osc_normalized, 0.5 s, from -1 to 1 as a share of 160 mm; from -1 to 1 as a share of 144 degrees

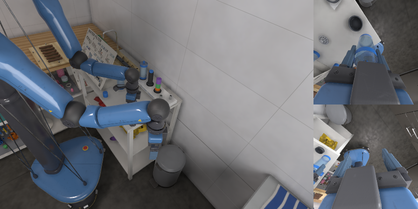R 591 -300 266, 0 0 -100, 0 -100 0, 94. L 490 37 138, 0 -1 -100, -20 -98 0, 57. Base. Camera 523 -698 931, 10 69 -72, 99 -4 11

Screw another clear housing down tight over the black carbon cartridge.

[0.000, 0.000, 0.000, 0.000, 0.000, 0.000, -1.00, 0.143, 0.420, 0.259, 0.001, 0.001, 0.289, 0.04, 0.000, 0.000, 0.000]
